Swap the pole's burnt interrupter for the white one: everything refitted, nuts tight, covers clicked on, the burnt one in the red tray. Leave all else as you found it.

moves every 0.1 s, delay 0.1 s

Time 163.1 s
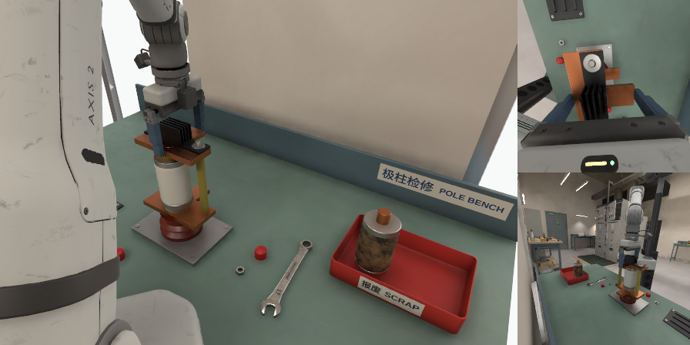C534 R460591414500600500556500583110e464484335

hold
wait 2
R499490500500499500500
R496481501500498500500
R484477505500494500500
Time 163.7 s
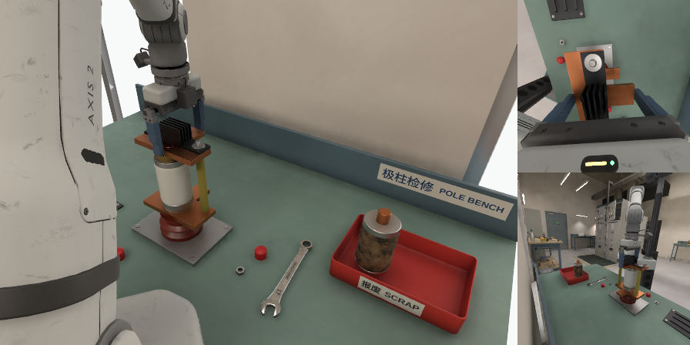C534 R460589414500600500555500583110e464484335

R469480508500489500460
R454488507500485500460
R446496502500484500460
R445507493500483500460
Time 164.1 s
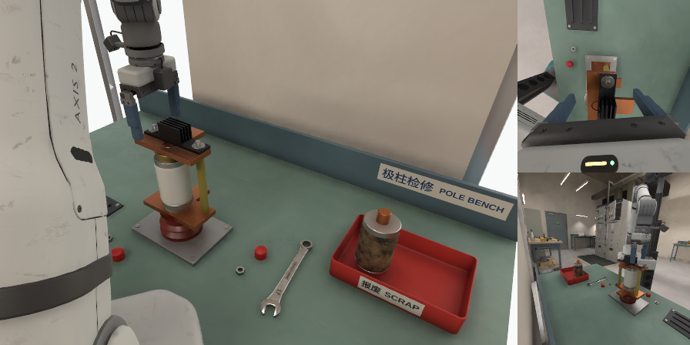C534 R446582416500600500542500591103e459483333

R448517487500483500460
R455528479500483500460
R462535475500483500460
R471542473500483501460
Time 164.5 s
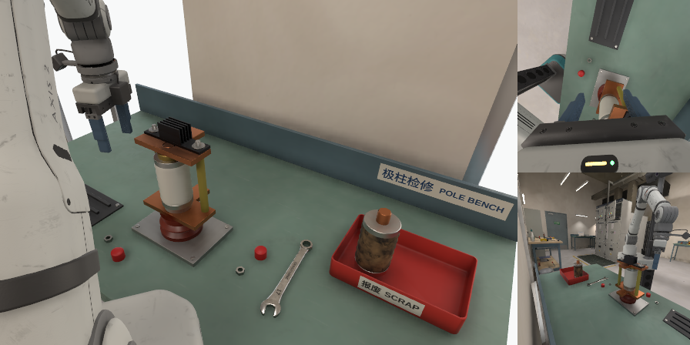C534 R426591409501600500519500598067e450484333

R477546474500483501500
R483550477500483501500
R486553480500483500500
R490556487500482500500
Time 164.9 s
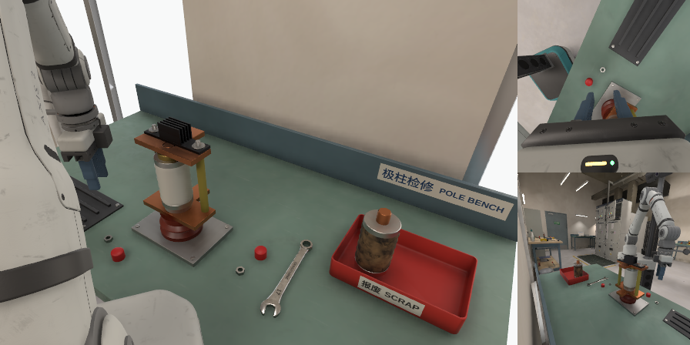C534 R417610399500600500495500600032e443487335

R493556494500483500500
R494554502500484500500
R495549507500485501500
R497538508500489501500
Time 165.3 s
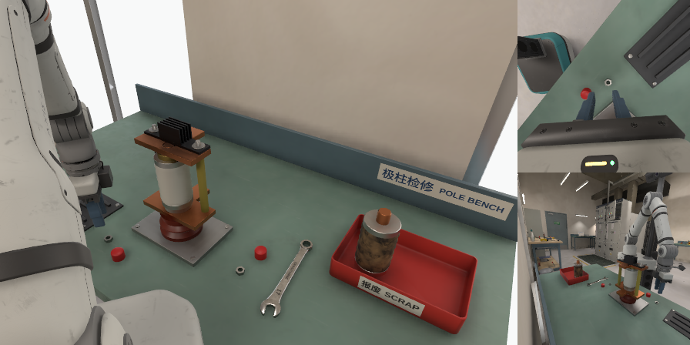C534 R414632397501600500472500596032e437498344

R499525505500494500500
R499512502
hold
hold
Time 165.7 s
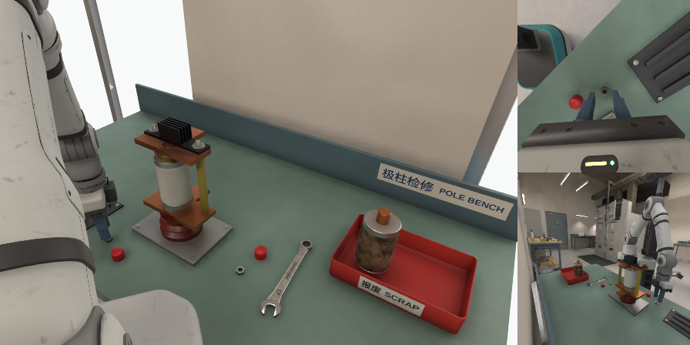C534 R413641399500600500464500593032e434506351

R501499500
hold
hold
hold
R500499501
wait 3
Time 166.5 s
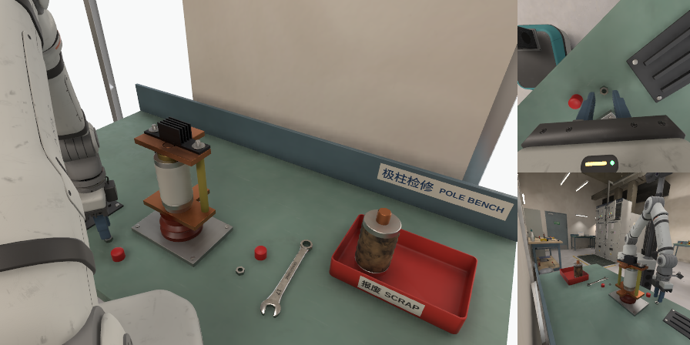C534 R414641400500600500464500593032e434506351

R500509500
R501518500
R501520500
R500514501
R500507500
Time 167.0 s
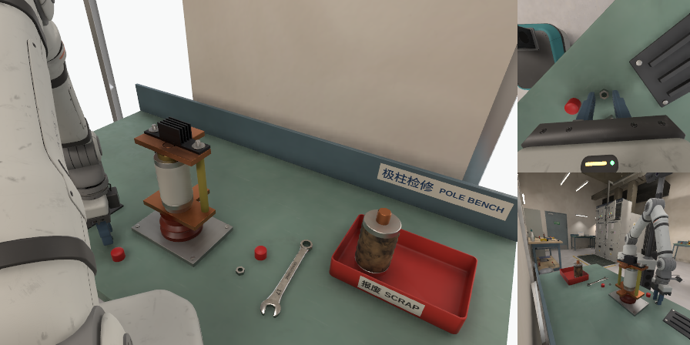C534 R414647400500600500464500593032e434510353

hold
R500501500500499500468
hold
hold
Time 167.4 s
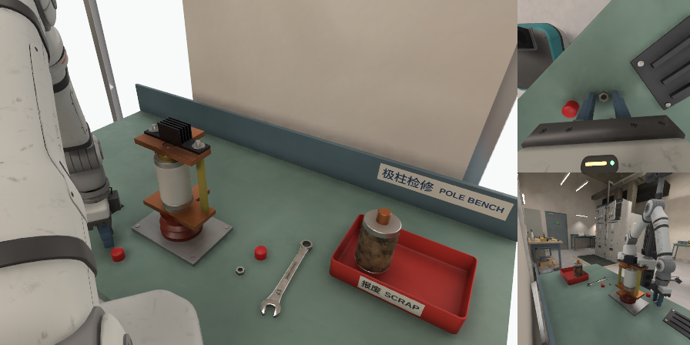C534 R414648400500600500464500593031e433511354

hold
hold
hold
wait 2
R500489498500498500500
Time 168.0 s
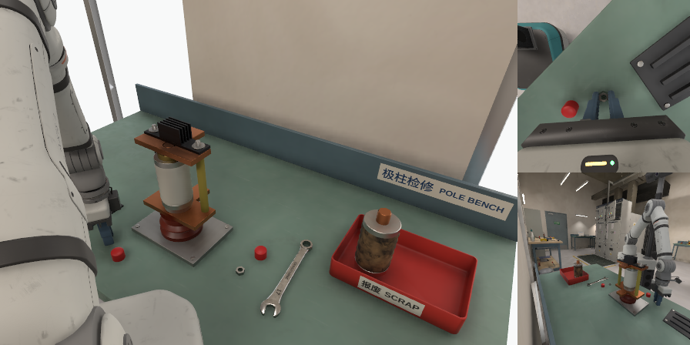C534 R414648400500600500464500593016e433511354

R500475496500496500500
R500458492500491500500
R501449487499486500500
R503443488499484500500
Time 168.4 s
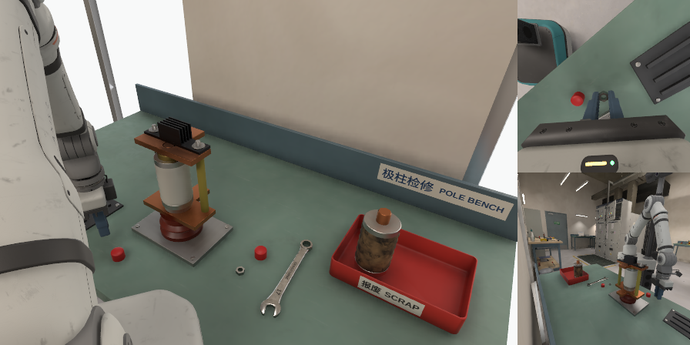C534 R414637398500600500456500590016e435505349

R507441491500484500500
R512442498500484500500
R516443505499483500500
R521447514499483500500
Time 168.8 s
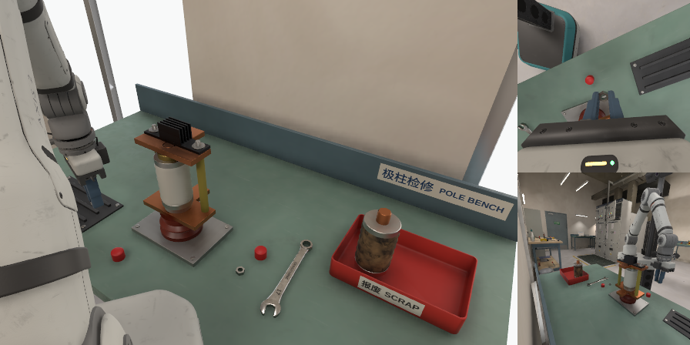C534 R417613395500600501436499577016e441489337

R526451521500483500500
R530456526500483500500
R533459529500484500500
R535463532500484500500
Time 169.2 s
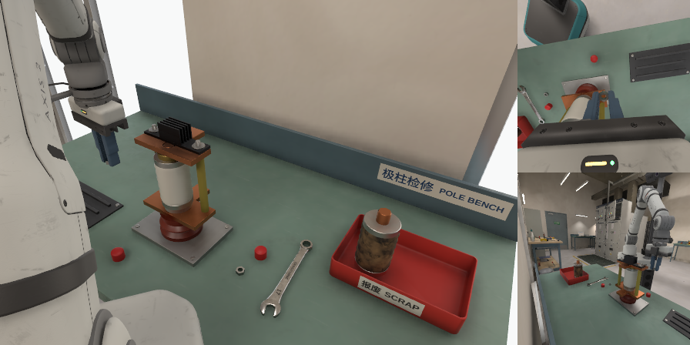C534 R428594404500600500420500560016e449483331

R536468534500484499500
R535476533500485499500
R531484529500487500500
R521496519500491500500
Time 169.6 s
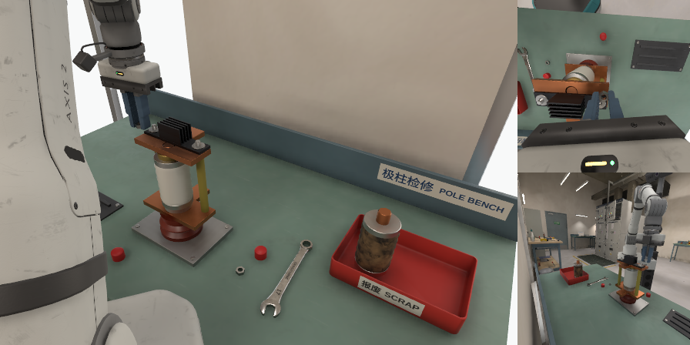C534 R441582417500600500409500541016e455484334

R510506509500495500500
R502512502
R500510500
R500506499
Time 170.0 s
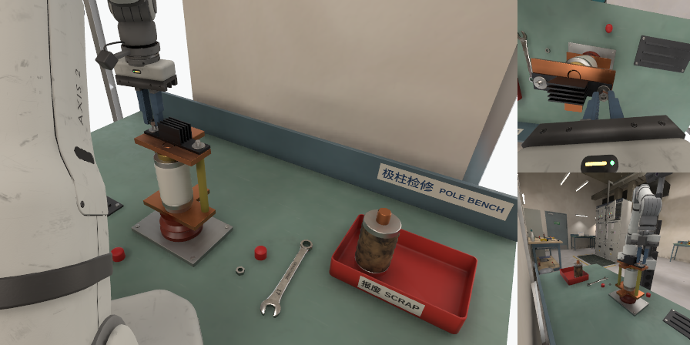C534 R445584421500600500406500535016e458486337

hold
hold
R501502500500523499500
R501502500500546499500
